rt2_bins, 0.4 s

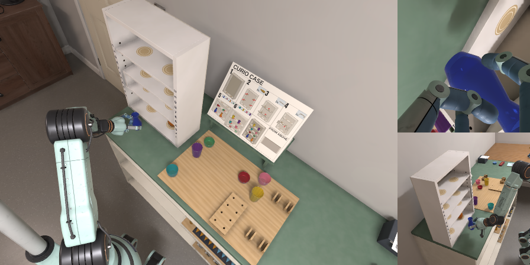R 529 269 75, 72 -26 -64, 60 -22 77, 48, tips 0 28 103, 31 14 146, -31 14 147. Base. Camera 6 -301 1071, 54 21 -82, 45 -89 7

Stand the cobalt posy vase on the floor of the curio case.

0 176 163 116 127 128 142 194 128 128 128 128 128 128 128 128 128 128 128 128
